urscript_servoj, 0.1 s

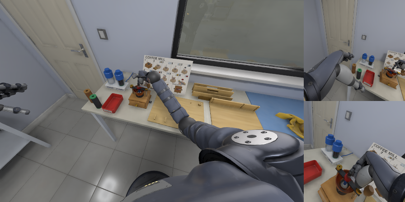R joints 33 13 -13 90 11 -62 31, 705 -185 205, 36 26 -90, 93 -21 31, 0, tips 21 44 81, 17 48 125, 6 44 75, -10 40 67, -22 39 60. L joints 20 55 9 115 79 -62 39, 541 297 401, 28 -70 -65, -95 -12 -28, 96, tips 15 12 123, 21 -106 124, 4 -106 125, -13 -107 122, -28 -104 102. Torso joints 785. Base. Head -24 49. Camera 121 -31 674, 60 -27 -75, -41 -91 0
servoj([0.5846, 0.2233, -0.2351, 1.5641, 0.1992, -1.0771, 0.5416]) # right
rq_move(255) # right
set_thumb([0.021, 0.044, 0.081]) # right
set_index([0.017, 0.048, 0.125]) # right
set_middle([0.006, 0.044, 0.075]) # right
set_ring([-0.010, 0.040, 0.067]) # right
set_little([-0.022, 0.039, 0.060]) # right
servoj([0.3522, 0.9523, 0.1539, 2.0005, 1.3787, -1.0742, 0.6728]) # left
rq_move(0) # left
set_thumb([0.015, 0.012, 0.123]) # left
set_index([0.021, -0.106, 0.124]) # left
set_middle([0.004, -0.106, 0.125]) # left
set_ring([-0.013, -0.107, 0.122]) # left
set_little([-0.028, -0.104, 0.102]) # left
set_torso([0.785])
set_base([0.000, 0.000, 0.0000])
set_head([-0.4176, 0.8534])

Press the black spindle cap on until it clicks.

servoj([0.6258, 0.2268, -0.2290, 1.6017, 0.2127, -1.1572, 0.5415]) # right
set_thumb([0.021, 0.045, 0.081]) # right
set_index([0.017, 0.047, 0.124]) # right
set_little([-0.023, 0.038, 0.060]) # right
servoj([0.3486, 0.9538, 0.1591, 2.0035, 1.3808, -1.0750, 0.6733]) # left
set_base([0.000, 0.000, -0.0004])
